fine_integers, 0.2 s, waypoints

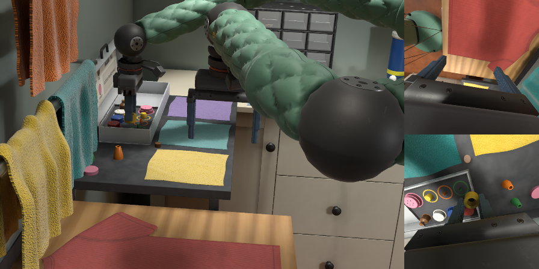R 905 -353 89, 0 0 -100, 0 100 0, 33. L 620 161 252, 0 0 -100, 100 0 0, 110. Base. Camera 561 1331 708, 8 -93 -37, -99 -10 4
90494,-35255,8944,-24,31414,4,3347,61981,16139,25152,-22212,-22194,55,11000,0,0,0

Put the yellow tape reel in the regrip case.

89848,-39770,8912,-18,31439,12,3145,61988,16074,25188,-22206,-22187,39,11000,-1,4,3
